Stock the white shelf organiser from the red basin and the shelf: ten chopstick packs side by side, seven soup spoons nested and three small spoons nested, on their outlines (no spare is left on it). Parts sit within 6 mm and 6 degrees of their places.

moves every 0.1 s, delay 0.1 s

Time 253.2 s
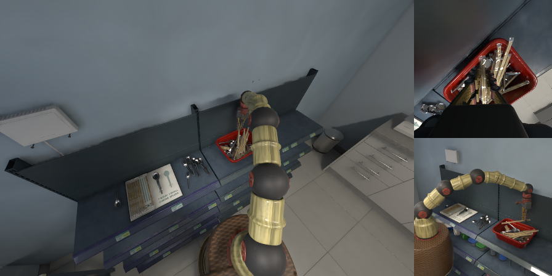C549 R559696442500600500600500490012e551587343

R444494455500474500500
R447497458500475500500
R450500462499476500500
R456499467498479501500
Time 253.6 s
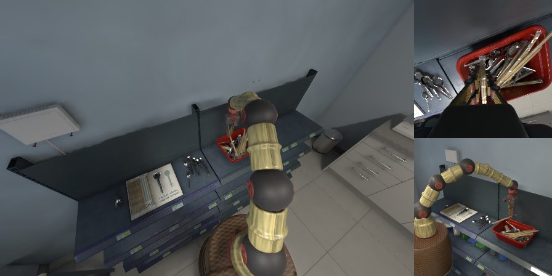C549 R538695427500600501596499527012e542573334

R463499472499482501500
R473498479499487501500
R482498484499491500500
R492497492
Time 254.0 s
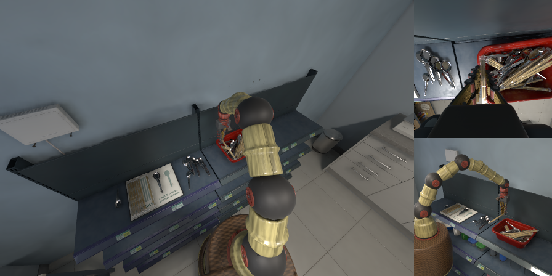C549 R525695417500600500589500546012e536569329

hold
R502499499500500501500
hold
R501498499
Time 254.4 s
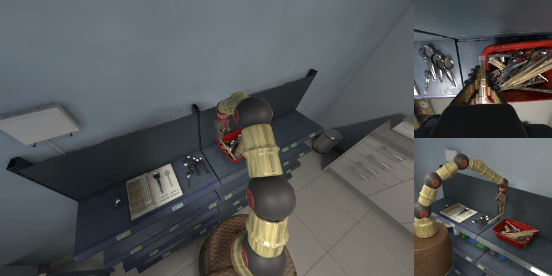C549 R524695416500600500588501547012e536568328

hold
hold
R501499499
R502499499
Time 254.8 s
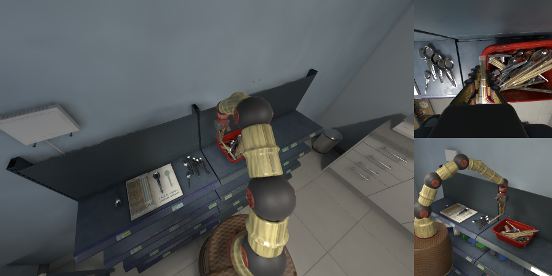C549 R524695417500600500588500547012e536568328

hold
hold
R501498499
hold
R496499497
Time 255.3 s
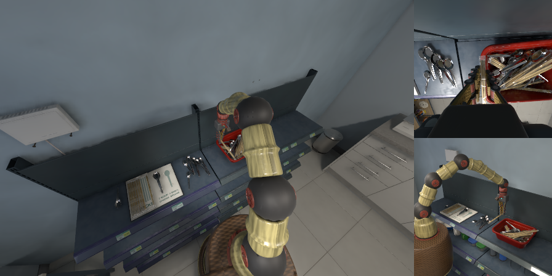C549 R525695417500600500588501547012e536568328

R487500492
R475502486
R464504481
R454506476
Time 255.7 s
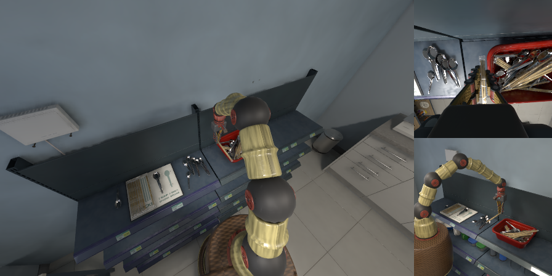C549 R515696412500600500588500547012e531567326

R445507472
R441507471
R440509470
R441509470
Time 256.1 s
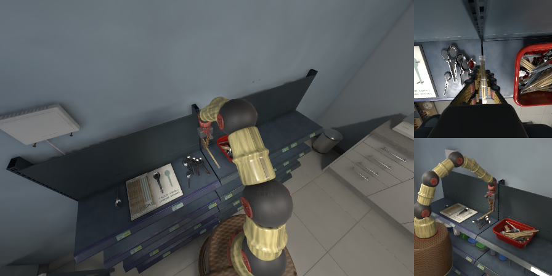C549 R492700401501600500588499547012e520567322

R441508470
R441508470
R441508469
R441508469
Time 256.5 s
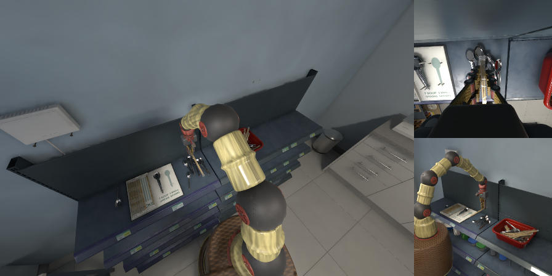C549 R466704388501600500588499547012e508568317

R441508470
R441508470
R441508470
R441508470
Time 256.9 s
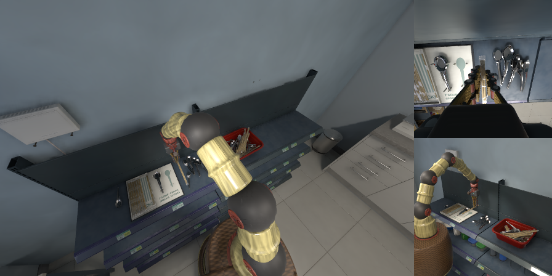C549 R441709376501600500588499547012e494573313

R441508470
R441508470500499501500
R441508470
R441508471
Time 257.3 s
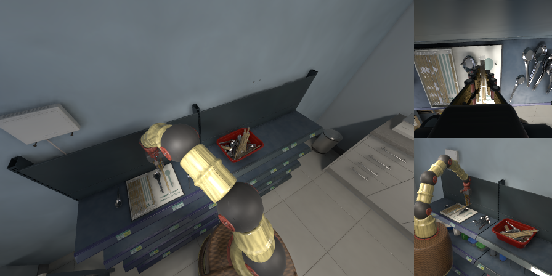C549 R416713363501600500588499547012e480580308

R442508471
R447507473
R453507476
R465509482
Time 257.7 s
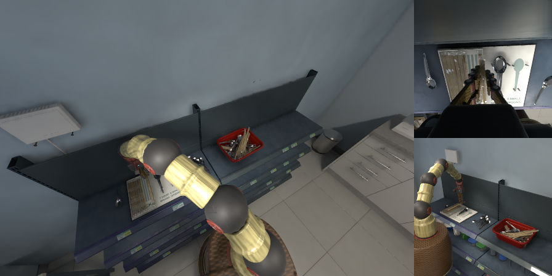C549 R394717352501600500588499548012e468590304

R478513488
R489515493
R496515497
R500511499
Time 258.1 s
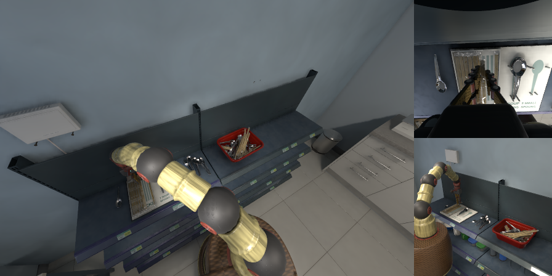C549 R387723349500600500588500547012e463597303

R501505499
hold
hold
hold
